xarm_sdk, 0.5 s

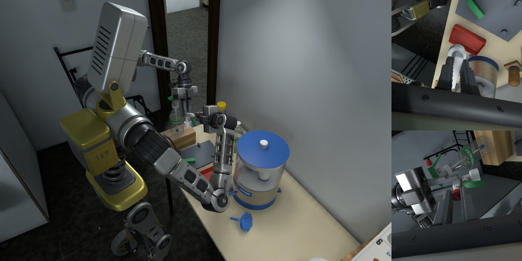R 388 -68 341, 10 88 -46, -32 -41 -86, 15. L 390 16 308, -29 -41 -86, 96 -12 -26, 13. Base. Camera -265 -782 1151, 49 55 -68, 74 -67 -1
right.set_servo_cartesian([388.0, -67.8, 341.1, -118.3, 13.8, -14.1])
right.set_gripper_position(113)
left.set_servo_cartesian([390.3, 16.0, 308.3, -163.1, 25.4, 90.2])
left.set_gripper_position(100)
base.move(0.0, 0.0, 0.0)

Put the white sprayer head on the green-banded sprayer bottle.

right.set_servo_cartesian([388.7, -44.8, 331.0, -118.2, 13.8, -14.1])
right.set_gripper_position(66)
left.set_servo_cartesian([390.5, 16.2, 308.3, -163.1, 25.4, 90.2])
left.set_gripper_position(62)
